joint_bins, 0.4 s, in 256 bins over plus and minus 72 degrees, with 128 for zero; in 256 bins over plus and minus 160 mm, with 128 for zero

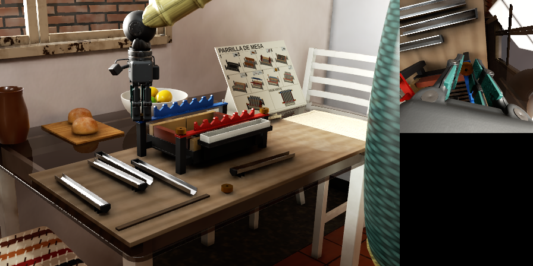R joints 117 17 37 77 -48 -58 -21, 895 -131 163, 0 1 -100, 82 -57 0, 23. Torso joints 626. Base. Camera -75 756 515, 62 -73 -30, -76 -65 2

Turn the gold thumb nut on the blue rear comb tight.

133 119 113 128 146 135 203 35 128 128 128 128
